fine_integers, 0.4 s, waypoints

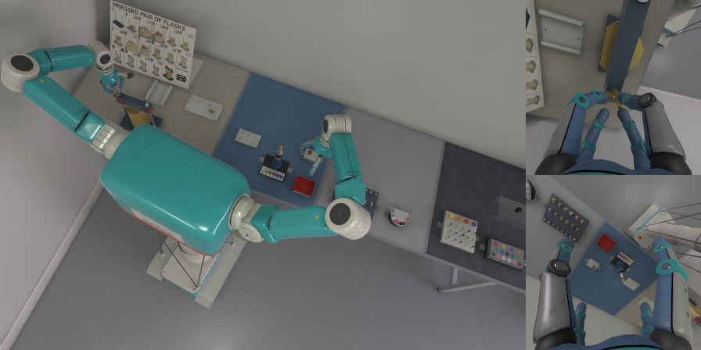R 338 -363 1281, 0 0 -100, 0 100 0, 126, tips 0 -73 123, 72 0 123, 0 72 123, -72 0 123. L 292 518 1081, -1 -1 -100, -38 -93 1, 21, tips 0 17 123, 18 0 123, 0 -17 124, -17 0 124. Base. Camera -293 -350 2419, 38 10 -92, 47 -88 10
33768,-36316,128145,-3,-31406,0,12610,0,-7257,12321,7243,0,12326,0,7239,12327,-7241,0,12327,29190,51797,108066,30707,-6052,-131,2107,0,1715,12332,1758,0,12313,0,-1732,12356,-1733,0,12359,0,0,0

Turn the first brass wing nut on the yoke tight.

33744,-36327,128147,-4,-31412,-3,12610,0,-7253,12323,7235,0,12329,0,7235,12329,-7235,0,12329,29249,51813,107945,30882,5291,-175,2081,0,1736,12340,1708,0,12372,0,-1710,12352,-1783,0,12282,1,2,3
